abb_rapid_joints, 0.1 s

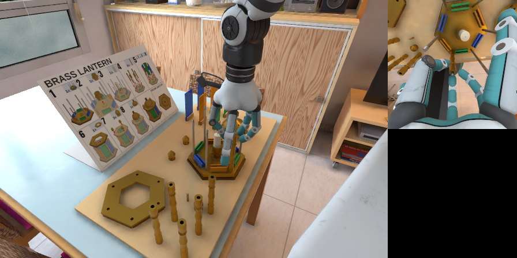R joints 4 15 135 -2 30 128, 422 -28 159, -1 -1 -100, -65 -76 1, 28, tips 0 -22 146, 107 -35 134, 13 17 146, -13 18 146, -106 -35 134. Torso joints 693. Camera 146 329 488, 63 -52 -58, -64 -77 -1
MoveAbsJ [4.0,14.7,135.4,-1.6,30.1,127.9], vmax, fine, tool0;
g_MoveTo 27.9;
Set_thumb [0.0,-21.6,146.1];
Set_index [107.2,-35.0,134.0];
Set_middle [13.1,17.2,146.2];
Set_ring [-13.0,18.4,146.5];
Set_little [-106.4,-34.5,134.0];
Set_torso [693.3];

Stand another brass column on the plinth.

MoveAbsJ [3.0,10.5,135.7,-1.5,34.0,128.4], vmax, fine, tool0;
g_MoveTo 28.1;
Set_thumb [0.0,-21.8,146.1];
Set_index [111.6,-36.5,130.3];
Set_middle [13.3,17.3,146.2];
Set_ring [-12.8,18.3,146.5];
Set_little [-110.5,-35.5,131.4];
